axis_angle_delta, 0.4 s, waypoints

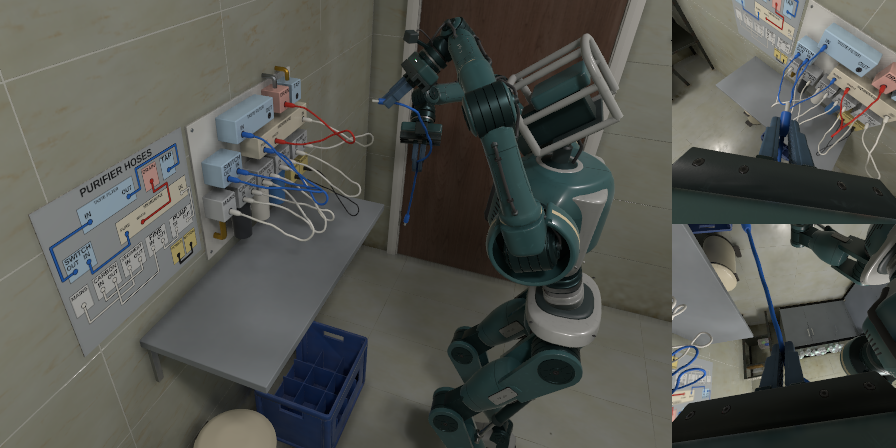R 370 -64 1135, -15 71 -69, -98 -19 2, 5. L 434 38 1345, 62 34 -71, 48 -88 1, 13. Base. Camera 101 1151 1763, 32 -77 -56, -92 -39 1

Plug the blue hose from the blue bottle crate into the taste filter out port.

right position: 0.0 1.0 -0.1; rotation: 1.00 -0.07 -0.03 0.9; gripper: 0.0
left position: 0.6 -0.2 1.3; rotation: 0.29 -0.54 -0.79 4.9; gripper: 0.0
base: 0.0 0.0 0.0
